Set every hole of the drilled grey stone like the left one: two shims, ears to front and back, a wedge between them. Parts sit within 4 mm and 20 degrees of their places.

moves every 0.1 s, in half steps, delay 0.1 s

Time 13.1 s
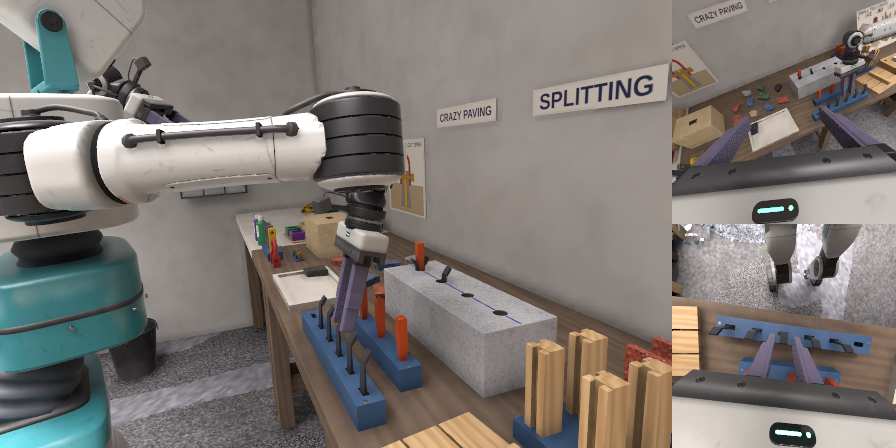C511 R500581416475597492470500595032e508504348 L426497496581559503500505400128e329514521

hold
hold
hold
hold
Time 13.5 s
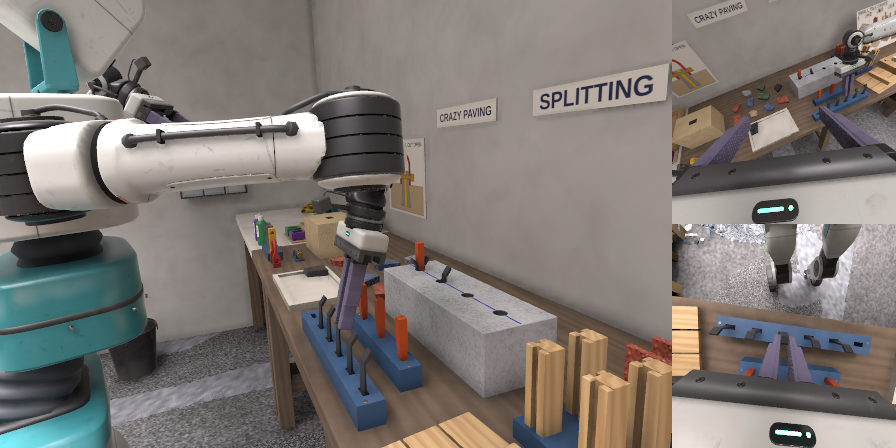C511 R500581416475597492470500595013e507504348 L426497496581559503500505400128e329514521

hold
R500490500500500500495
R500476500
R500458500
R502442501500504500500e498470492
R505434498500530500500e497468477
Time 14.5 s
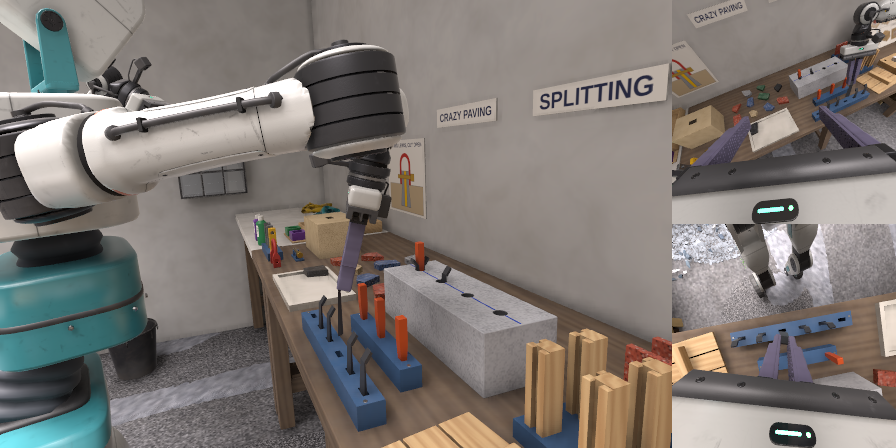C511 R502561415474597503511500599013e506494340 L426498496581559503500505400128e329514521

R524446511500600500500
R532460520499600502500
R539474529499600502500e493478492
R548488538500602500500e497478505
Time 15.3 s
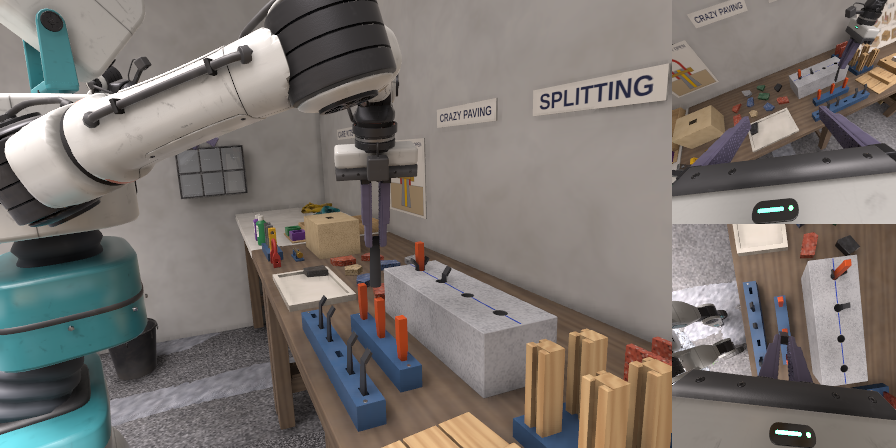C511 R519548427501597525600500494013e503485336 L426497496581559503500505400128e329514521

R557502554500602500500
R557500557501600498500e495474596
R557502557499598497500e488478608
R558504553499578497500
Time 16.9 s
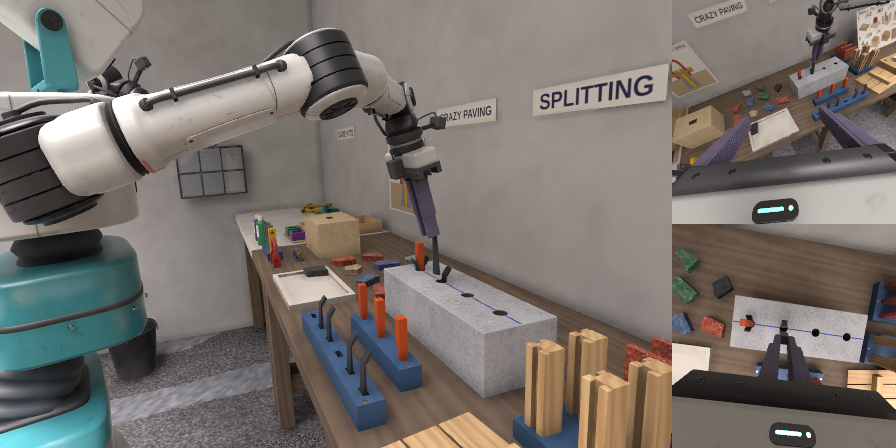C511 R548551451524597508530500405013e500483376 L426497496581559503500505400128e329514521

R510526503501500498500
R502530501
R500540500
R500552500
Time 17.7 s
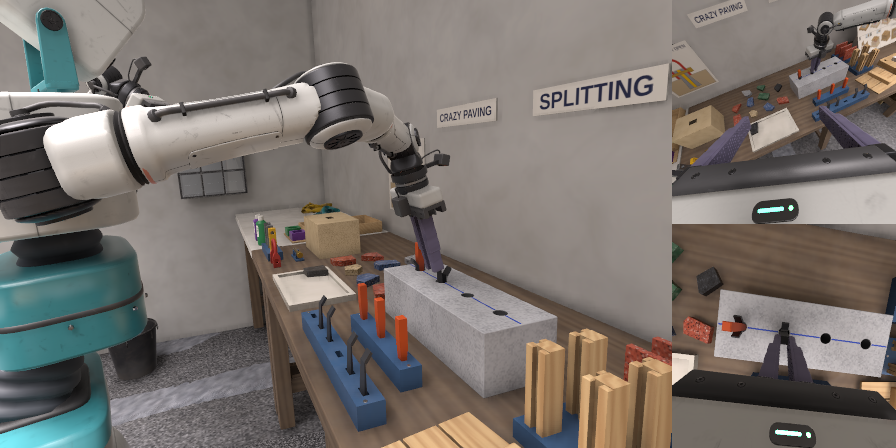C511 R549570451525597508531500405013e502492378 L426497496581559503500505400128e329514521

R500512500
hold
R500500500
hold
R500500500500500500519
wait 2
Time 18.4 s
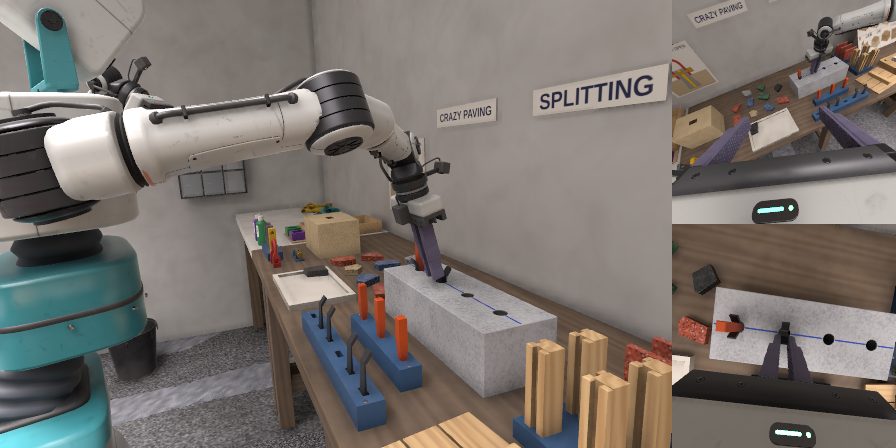C511 R549573451525597508530500405013e502494378 L426497496581559503500505400128e329514521

hold
hold
hold
R498500499
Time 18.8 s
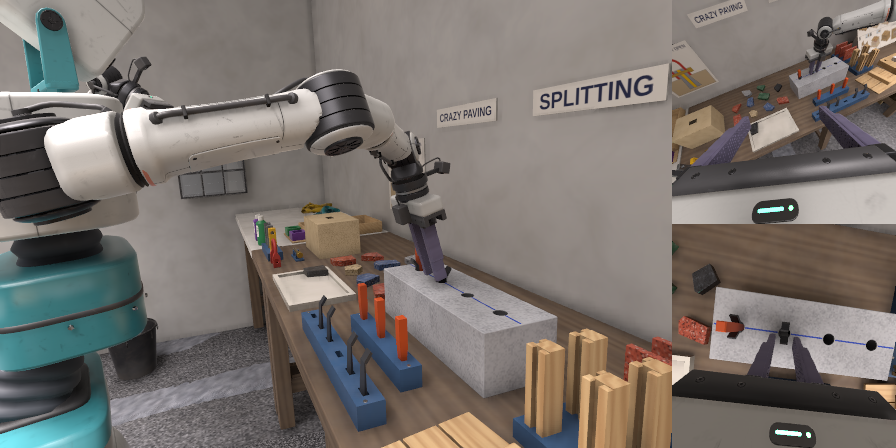C511 R549573451525597508530500405032e502494378 L426497496581559503500505400128e329514521

R494492499
R489480496
R468468496501500494500
R446464495503500486500
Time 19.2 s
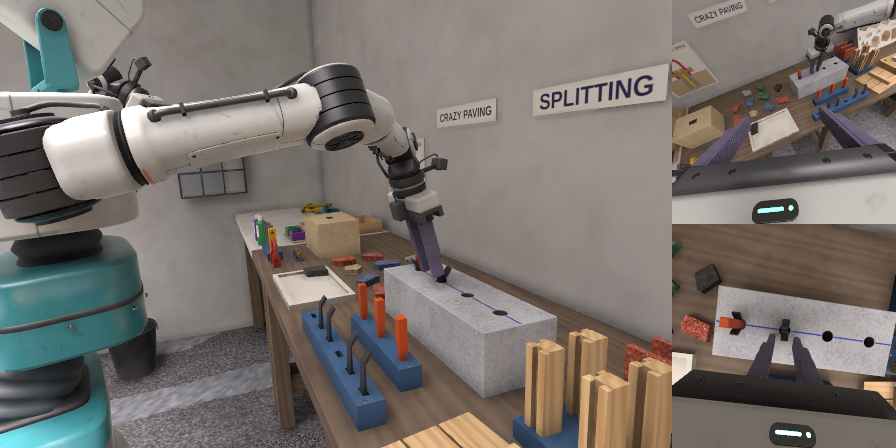C511 R547570450526596508530500405032e502493377 L426497496581559503500505400128e329514521

R426474498506500476500e494440465
R414490502511500467500e489444483
R409504504511500463500e485460506
R409514504512500461500
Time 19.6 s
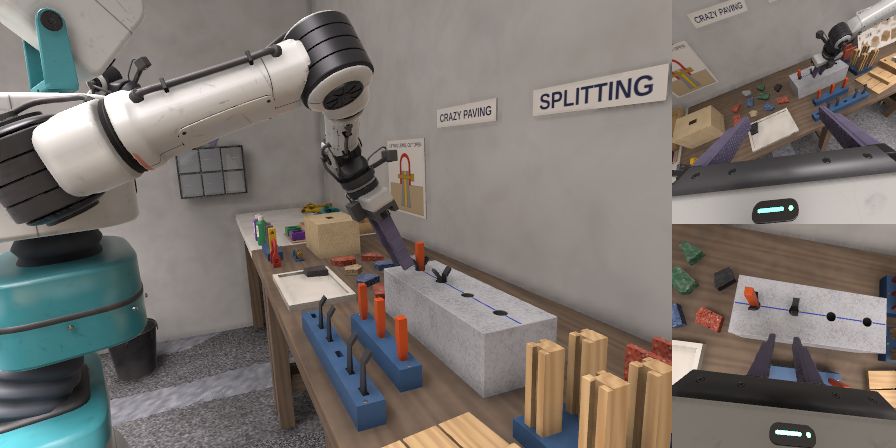C511 R531565451546588514531500405032e502481370 L426497496581559503500505400128e329514521

R420528504511502465500
R438542504510502469500
R461552504508500482500
R481554501504500493500
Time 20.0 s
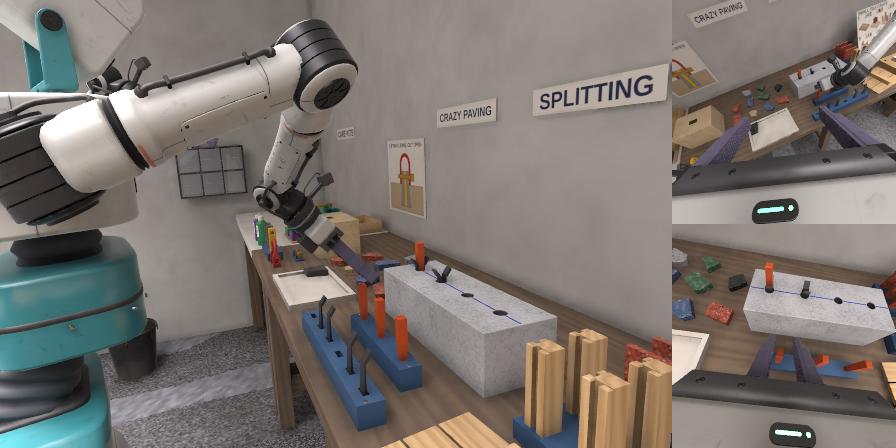C511 R515572452566572521531500405032e498480380 L425497497581559503500505400128e329514521

R497544498
R500532500
R500518500e499508506
Re498500503
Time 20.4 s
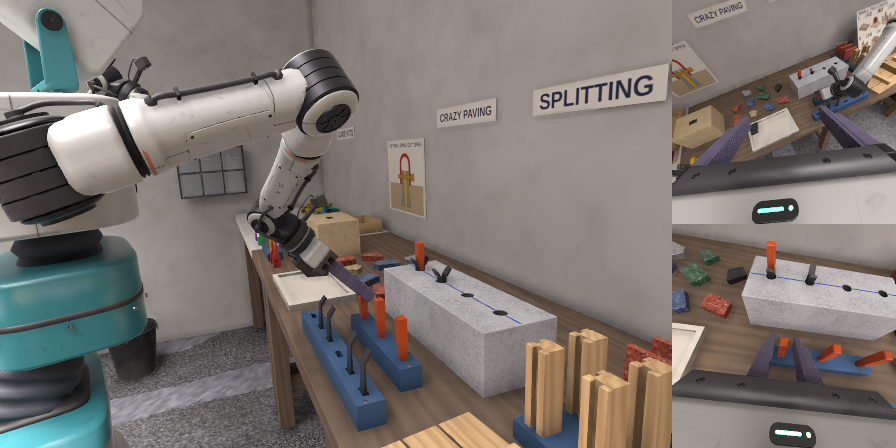C511 R513581452568570522530500405032e498487385 L426497496581559503500505400128e329514521

hold
hold
R500500500500500500477
hold
hold
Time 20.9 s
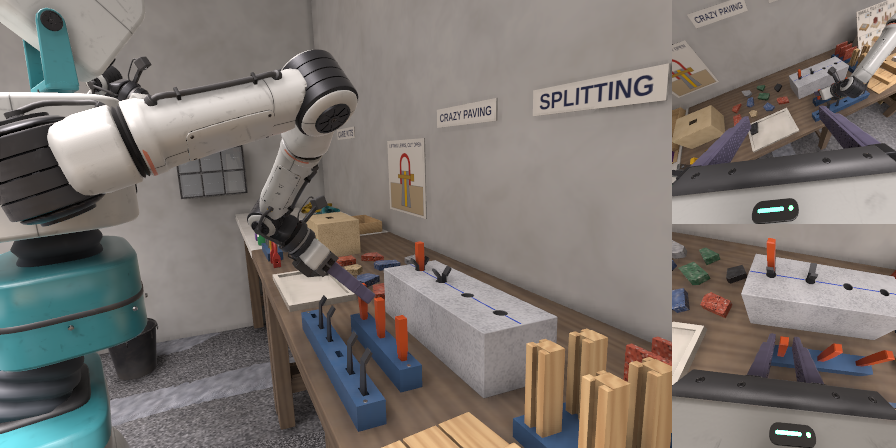C511 R514581452568570522530500405032e497487386 L426497496581559503500505400128e329514521

hold
hold
R500490500
R500478500500500500495
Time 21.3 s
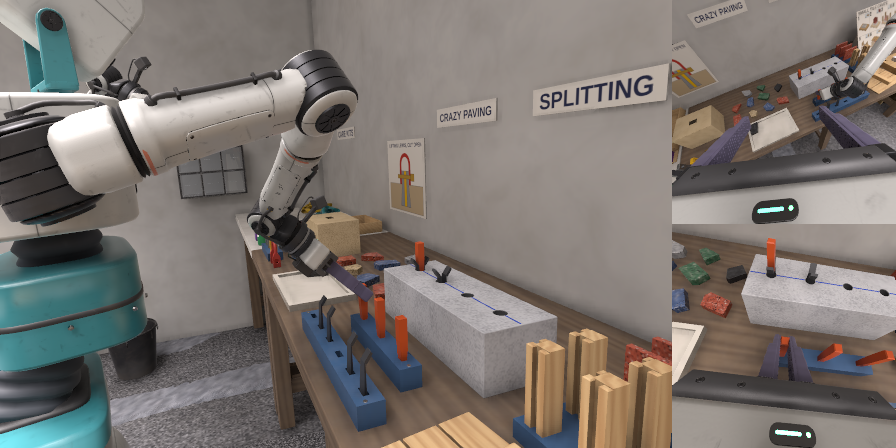C511 R513581452568570522530500405013e497487386 L426497496581559503500505400128e329514521

R500460500
R500444500e495460484
R503432502e493454480
R508430502e494456474
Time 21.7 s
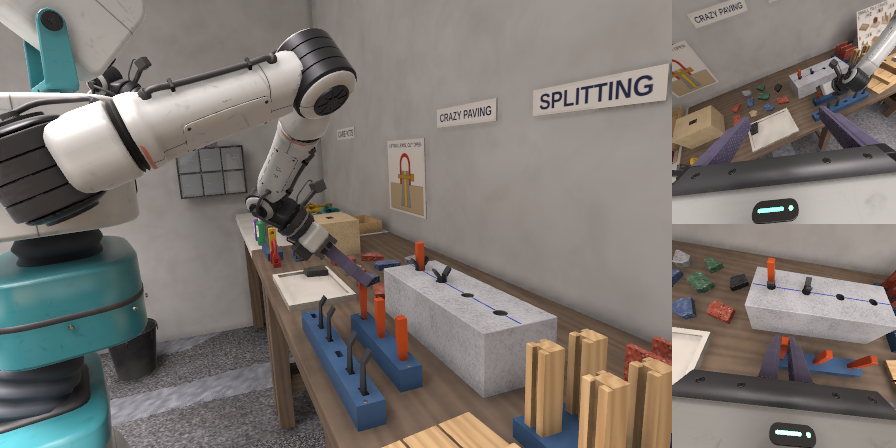C511 R514571452568570522530500405013e497482383 L426497496581559503500505400128e329514521

R517418503e493452467
R528400504500500500500e493448459
R548402504e497458452
R574418502e501476453
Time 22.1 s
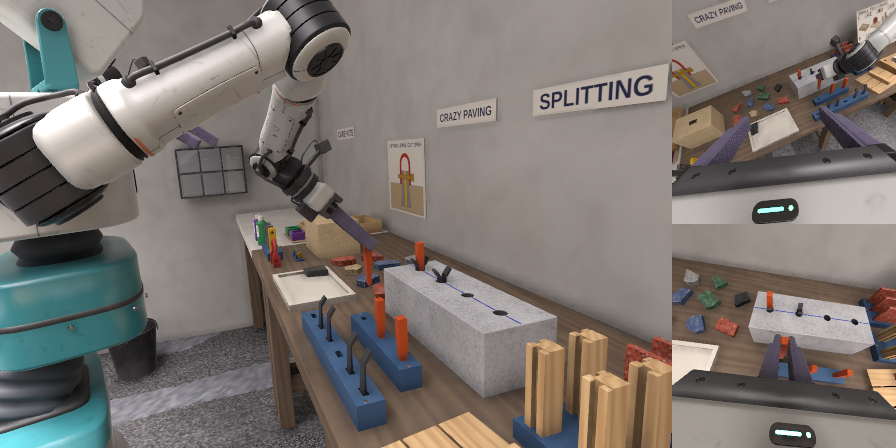C511 R518551452567571522530500405013e496471376 L426497496581559503500505400128e329514521

R598448500e509496459
R612480500e517514470
R607500500e516524484
R593508501e513524493
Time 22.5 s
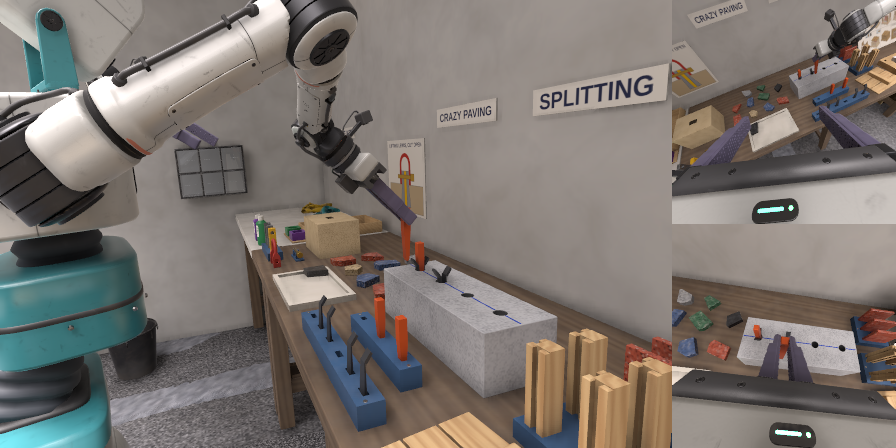C511 R540542452567571521530500405013e497470367 L426497496581559503500505400128e329514521

R567510503
R542510503
R519508504
hold
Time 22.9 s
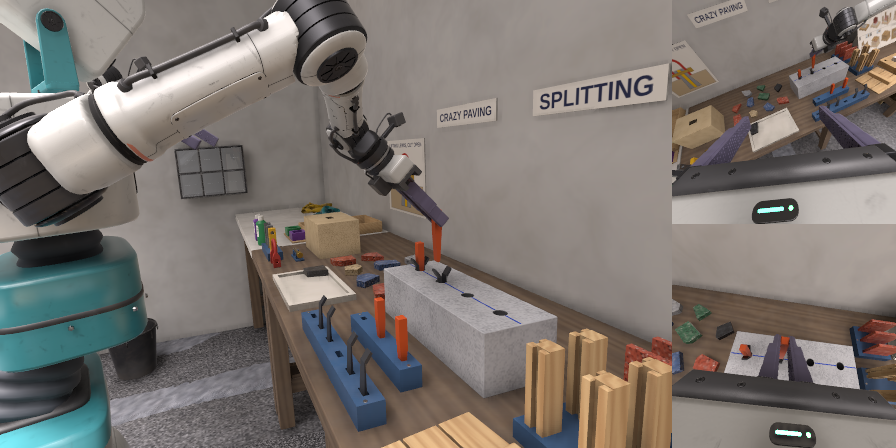C511 R554544453567571521530500405013e500474367 L426497496581559503500505400128e329514521

R500500500
hold
hold
R503506502
R508518502
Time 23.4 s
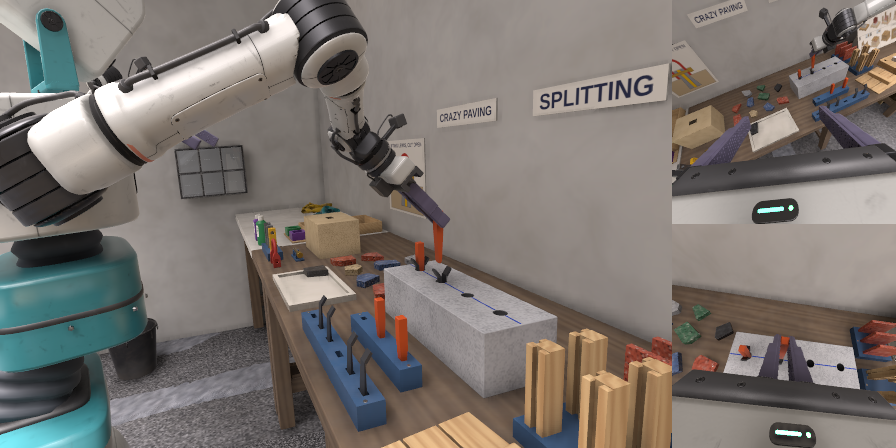C511 R554545453567571521530500405013e500475367 L426497496581559503500505400128e329514521

R508534502
R504546500
R500554500
R498558499
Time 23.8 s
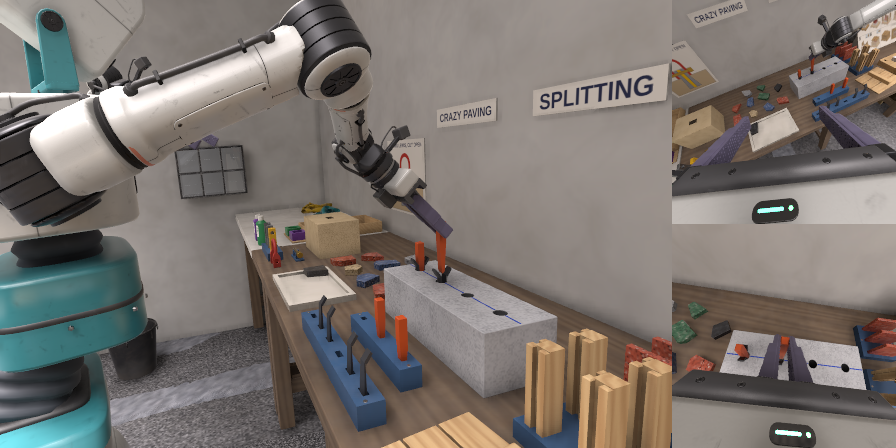C511 R555552453567571521530500405013e501478368 L426497496581559503500505400128e329514521

R498554499
R500544500e510534503
R500532500e509532500
R501524498
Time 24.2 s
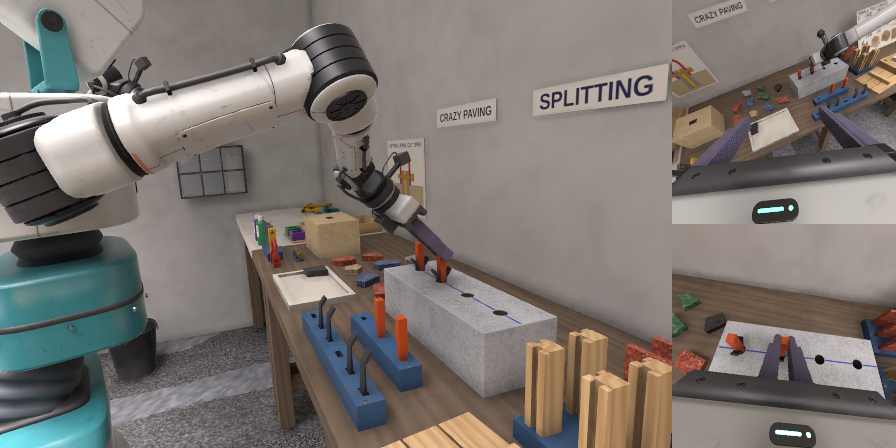C511 R555563453567571521530500405013e503485370 L426497496581559503500505400128e329514521

R500514500
R500504500
hold
hold
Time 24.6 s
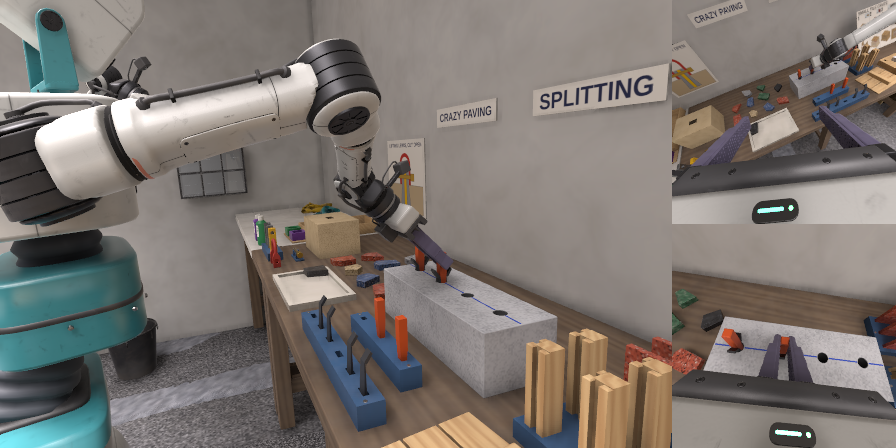C511 R555567453568570521530500405013e503488370 L426497496581559503500505400128e329514521

R500502500500500500519
hold
hold
hold
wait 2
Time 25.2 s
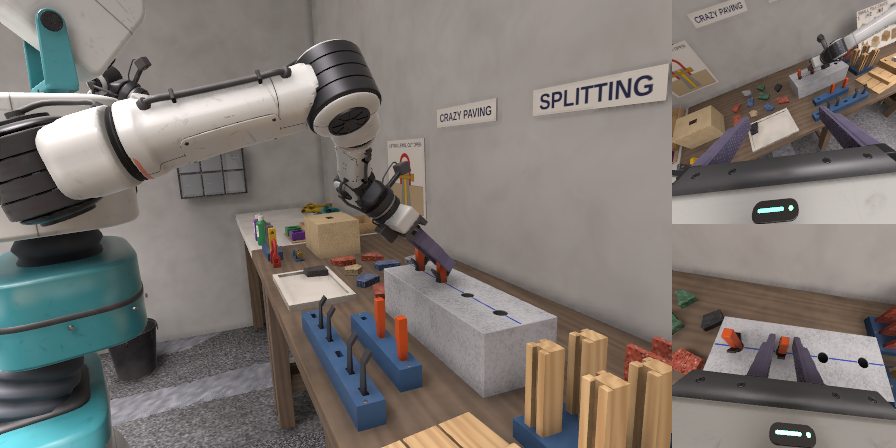C511 R555567453568570521530500405032e504488370 L426497496581559503500505400128e329514521

R498498499
R489490496
R474482493
R450478488
R424482485
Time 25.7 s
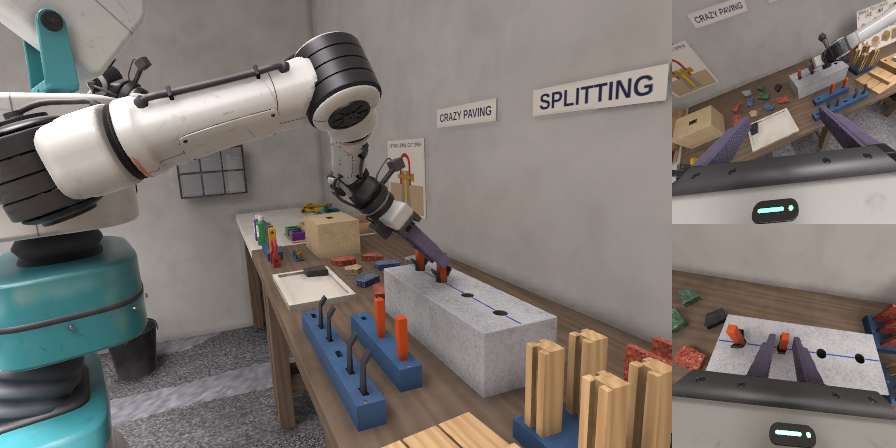C511 R551564452568570521530500405032e503487369 L426497496581559503500505400128e329514521

R400494486e492474502
R387508485
R382514487
R382516487
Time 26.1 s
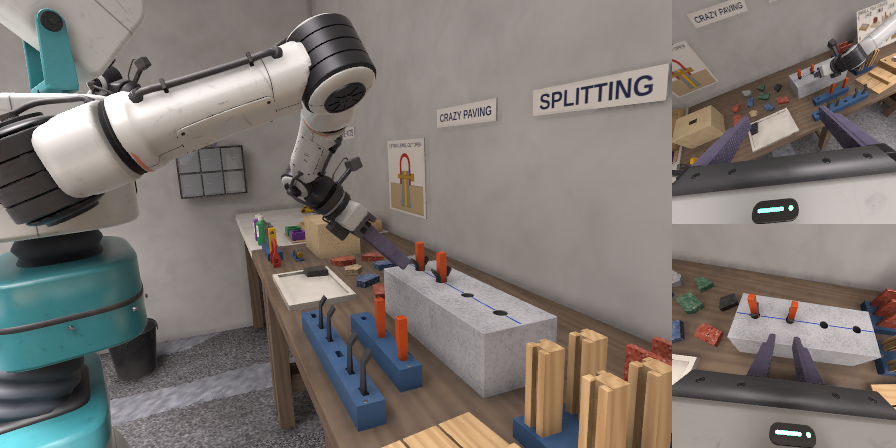C511 R528563449568570522531500405032e502482369 L426497496581559503500505400128e329514521

R381518488e483498550
R385524489e480502560
R397534488e478514564
R416544490e480528560
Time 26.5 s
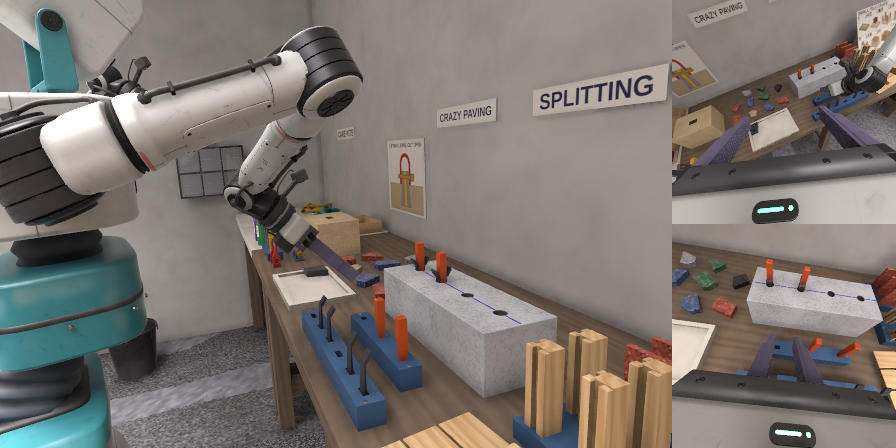C511 R503568446568570522531501405032e499482379 L425497496581559503500505400128e329514521

R448550494e490538543
R476548498e493536528
R492540498
R498526499
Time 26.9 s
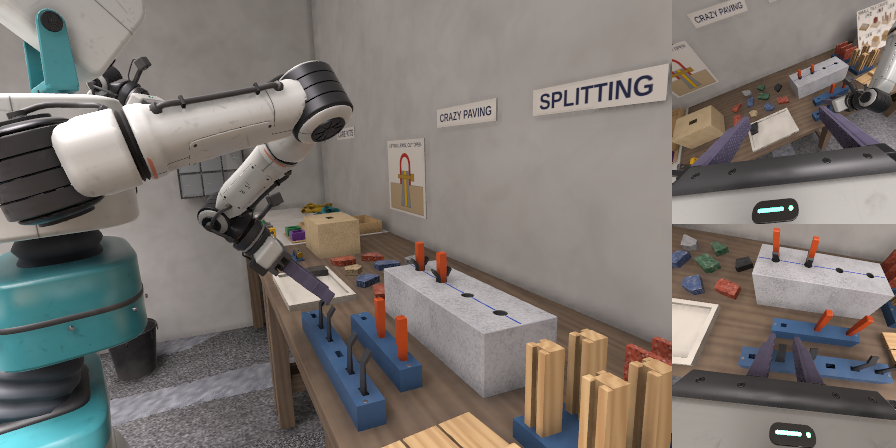C511 R493578445568570522530500405032e496489389 L426498496581559503500505400128e329514521

R500512500499500502500
hold
hold
R502498501500500500477
hold
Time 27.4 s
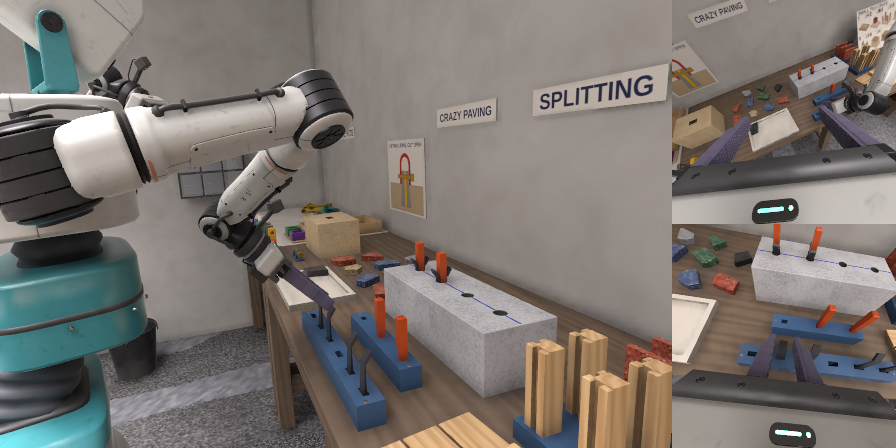C511 R493581445567571521530500405032e496492390 L426497496581559503500505400128e329514521

hold
R500500500
hold
R500492500
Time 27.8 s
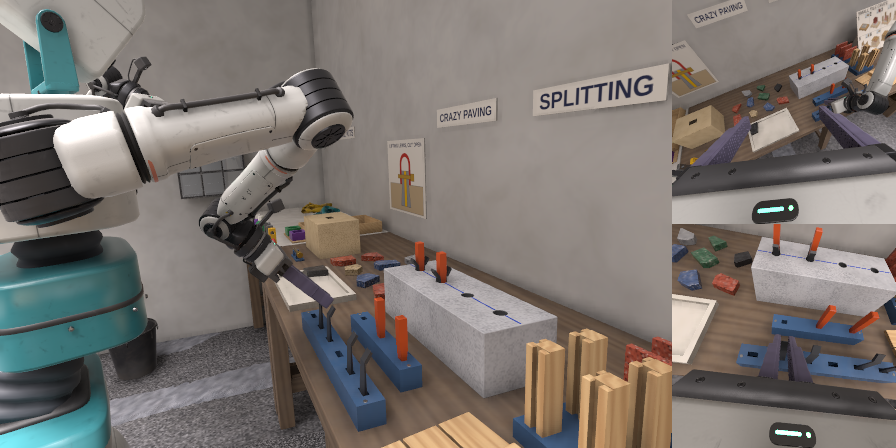C511 R493580445567571521530500405013e496492390 L426497496581559503500505400128e329514521

R500480500500500500495
R500460500
R500444500
R502436501
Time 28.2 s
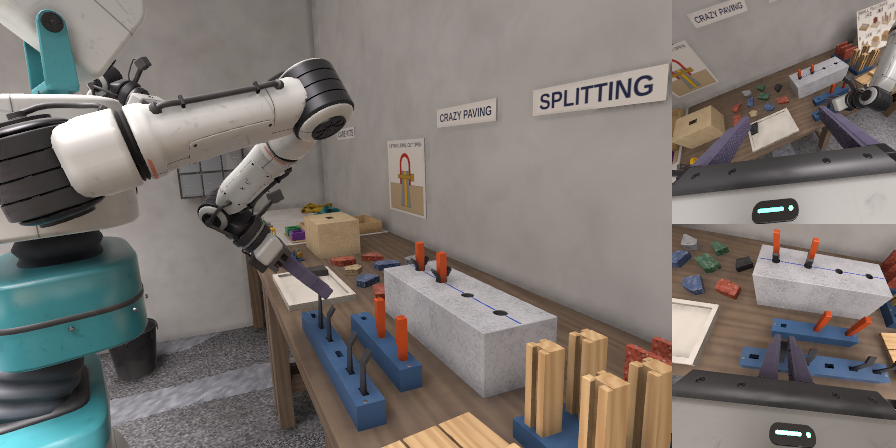C511 R493574445567571521530500405013e496489389 L426497496581559503500505400128e329514521

R507432499e497454476
R519420499e500446463
R531406497e502444446
R556418490e510458428
